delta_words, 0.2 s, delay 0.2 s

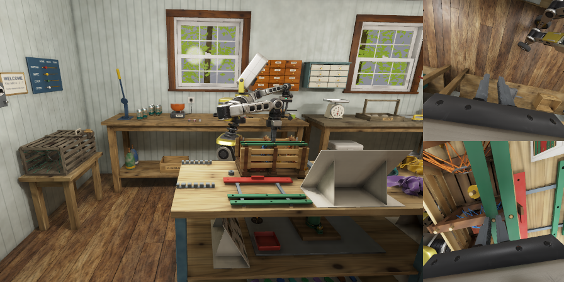R 364 366 1290, 0 100 0, 4 0 -100, 12. L 669 312 2091, 0 100 0, -100 0 -3, 19. Base. Camera 1403, 0 28 96, 100 -1 0

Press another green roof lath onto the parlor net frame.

R left 5 up 17 near 18 tipnear 1 L right 1 up 1 near 2 tipaway 0 B500500500
